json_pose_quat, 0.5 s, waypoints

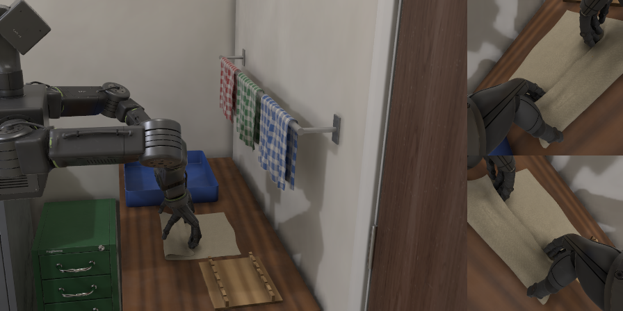R 454 -30 32, -37 -2 -93, 93 5 -37, 68, tips 12 -1 105, 18 80 105, 3 79 106, -11 80 103, -24 80 90. L 470 134 31, -37 7 -93, -91 18 38, 69, tips 12 1 105, 18 -80 106, 3 -80 105, -10 -81 102, -23 -80 90. Base. Camera 205 -1436 781, 26 91 -33, 96 -27 2
{"right": {"position": [0.454, -0.030, 0.032], "rotation": [0.130, -0.676, -0.712, 0.139], "gripper": 0.068, "thumb": [0.012, -0.001, 0.105], "index": [0.018, 0.080, 0.105], "middle": [0.003, 0.079, 0.106], "ring": [-0.011, 0.080, 0.103], "little": [-0.024, 0.080, 0.090]}, "left": {"position": [0.470, 0.134, 0.031], "rotation": [0.123, 0.624, -0.758, -0.149], "gripper": 0.069, "thumb": [0.012, 0.001, 0.105], "index": [0.018, -0.080, 0.106], "middle": [0.003, -0.080, 0.105], "ring": [-0.010, -0.081, 0.102], "little": [-0.023, -0.080, 0.090]}, "base": [0.000, 0.000, 0.000]}

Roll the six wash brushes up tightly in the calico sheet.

{"right": {"position": [0.448, -0.028, 0.022], "rotation": [0.046, -0.687, -0.723, 0.049], "gripper": 0.071, "thumb": [0.012, -0.002, 0.104], "index": [0.018, 0.081, 0.105], "middle": [0.003, 0.081, 0.105], "ring": [-0.011, 0.081, 0.102], "little": [-0.024, 0.082, 0.089]}, "left": {"position": [0.463, 0.133, 0.021], "rotation": [0.042, 0.634, -0.770, -0.054], "gripper": 0.071, "thumb": [0.012, 0.003, 0.105], "index": [0.018, -0.081, 0.105], "middle": [0.003, -0.081, 0.105], "ring": [-0.010, -0.082, 0.102], "little": [-0.023, -0.082, 0.089]}}
